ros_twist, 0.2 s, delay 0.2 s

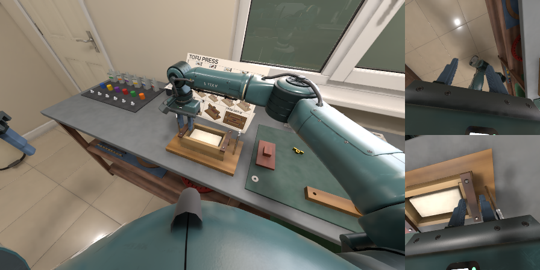R 525 28 103, -1 0 -100, 47 88 0, 30. L 328 429 218, -1 -1 -100, 42 -91 0, 60. Base. Camera 109 -6 478, 69 -6 -72, -8 -100 0

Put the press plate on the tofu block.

right_twist: {linear: {x: 0.000, y: 0.000, z: 0.139}, angular: {x: 0.00, y: 0.00, z: 0.00}}
right_gripper: {position: 0.030}
left_twist: {linear: {x: 0.000, y: 0.000, z: 0.000}, angular: {x: 0.00, y: 0.00, z: 0.00}}
left_gripper: {position: 0.060}
cmd_vel: {linear: {x: 0.000, y: 0.000}, angular: {z: 0.00}}
